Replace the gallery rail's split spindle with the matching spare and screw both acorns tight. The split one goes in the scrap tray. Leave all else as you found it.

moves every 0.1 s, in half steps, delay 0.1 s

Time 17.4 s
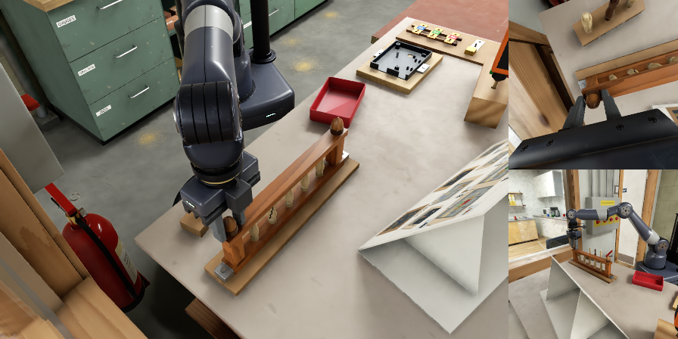C547 R480636347500600501580499560033e472571431

R500500503500612500500
R498498501500612500500
R498498501500614500500
R500498503499614498500
R500498503499612498500
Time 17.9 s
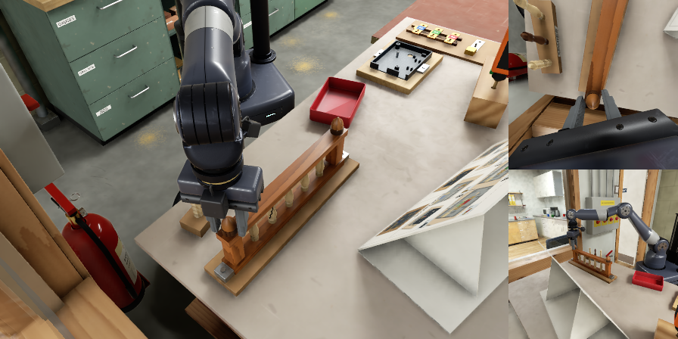C547 R480636347500600501595500468033e472571431

R500498503500614500500
R498500501500614500500
R498498501500612500500
R497498503500604500467
R500498503500564500500
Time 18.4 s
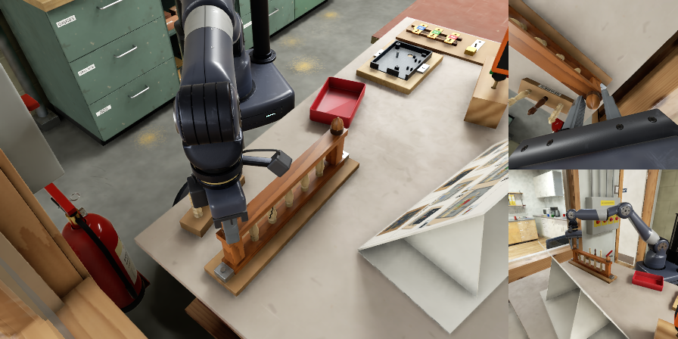C547 R480636347500600501507501400032e472571431

R500498503500522500500
hold
R500498503500492500500
R500498503500452500500
R500498503500410500500
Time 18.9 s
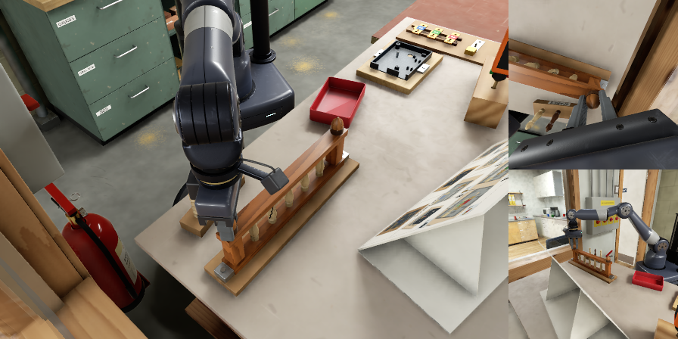C547 R480636347500600501495501400024e472571431

R500498503500390500500
R500498503500388500500
R500498503500386500500
R500498503500386500500
R500498503500388500500
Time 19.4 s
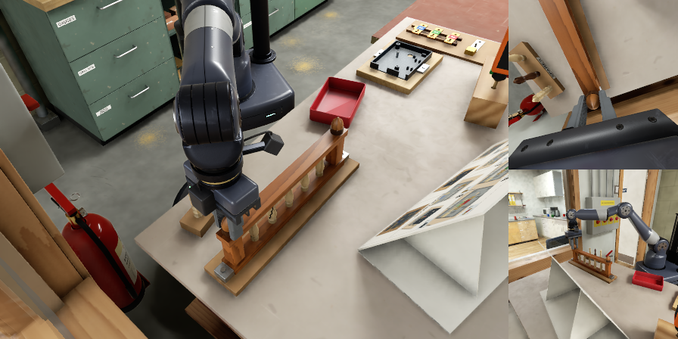C547 R480636347500600501577500436024e472571431

R500498503500388500500
R500498503500388500500
R500498503500388500500
R500498503500388500500
R500498503500388500500
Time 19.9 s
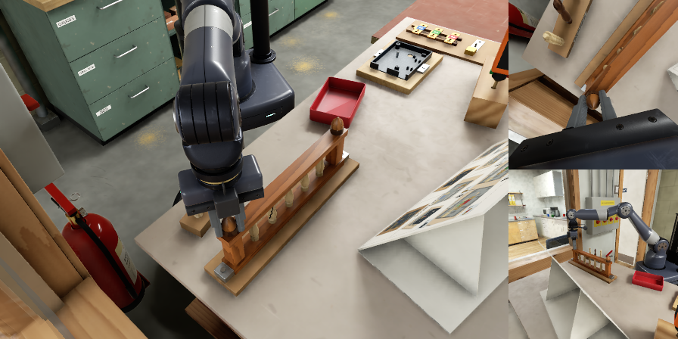C547 R480636347500600501589499546024e472571431

R500498503500388500500
R500498503500386500500
R500498503500386500500
R498498501500388500500
R498498501500388500500
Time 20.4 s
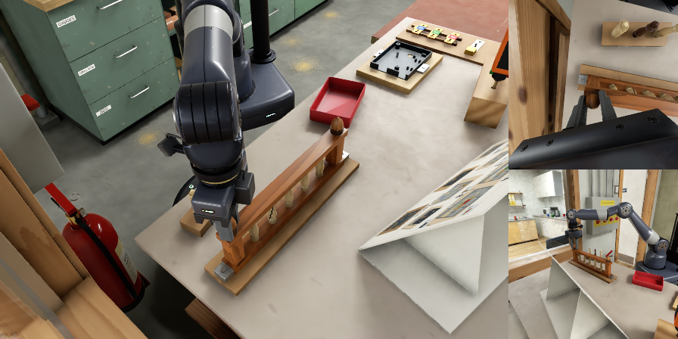C547 R480636347501600501502499600024e472571431

R498498501500388500500
R498498501500388500500
R498498501500388500500
R498498501500388500500
R498498501500394500500
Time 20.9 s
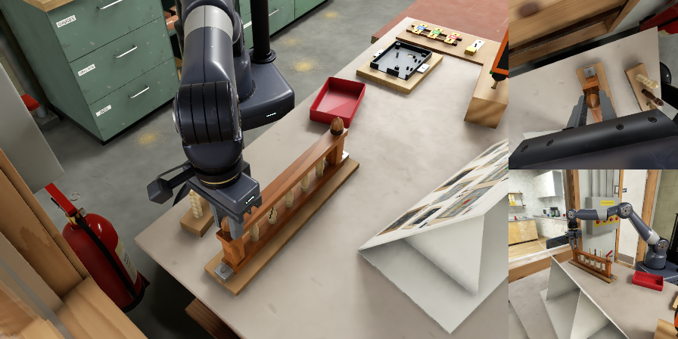C547 R480636347501600501413500550024e472571431

R498498501500434500500
R498498501500478500500
hold
hold
R498498501500500500510
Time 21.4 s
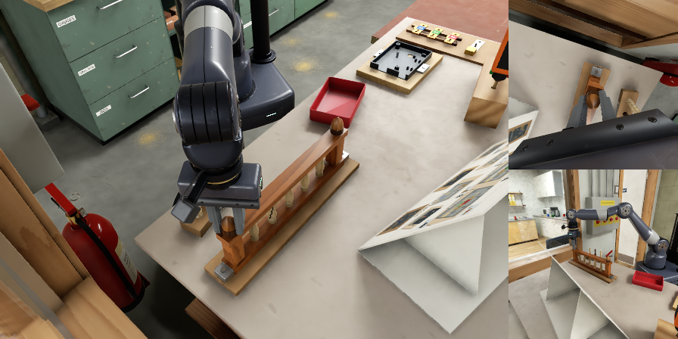C547 R480636347501600501401500512024e472571431

R498498501500500500509
hold
R500498503
R500498503498508501500
R500498503498548501500
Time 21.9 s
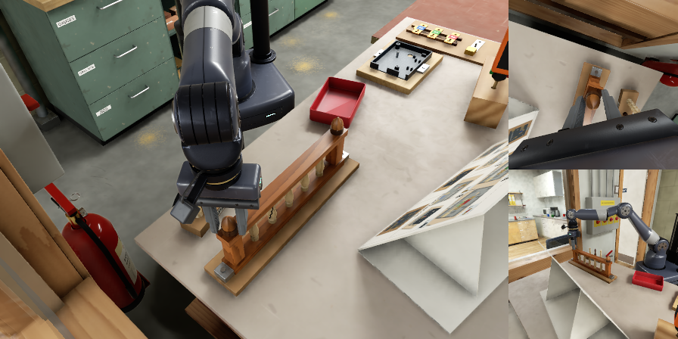C547 R480636347500600501401500513033e472571431

R500498503500590500500
R500498503500610500500
R498498501500610500500
R500498503500610500500
R500500503500614500500
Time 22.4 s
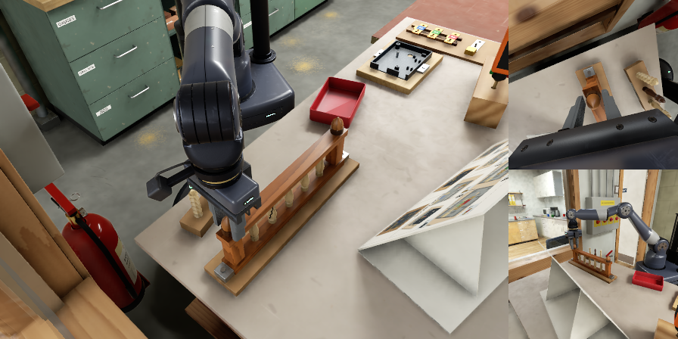C547 R480636347500600501446499584033e472571431

R500498503500612500500
R498498501500612500500
R498498501500612500500
R498498501500614500500
R500498503500614500500
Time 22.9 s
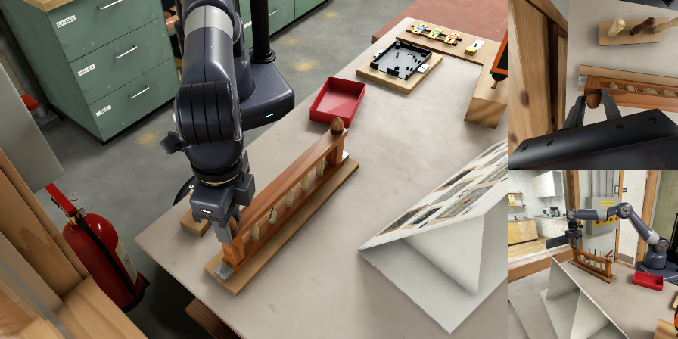C547 R480636347500600501548499587033e472571431

R500498503500612500500
R500498503500612500500
R498498501500612500500
R498498501500614500500
R498498501500612500500
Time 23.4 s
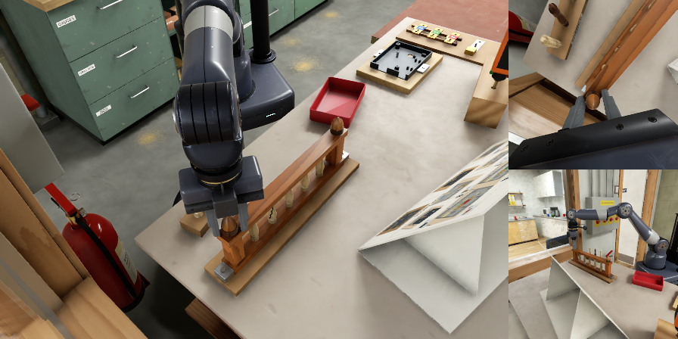C547 R480636347501600501600499499033e472572431

R500498503498612501500
R500498503498614501500
R500498503500614500500
R497498503500612500500
R498498501500612500500
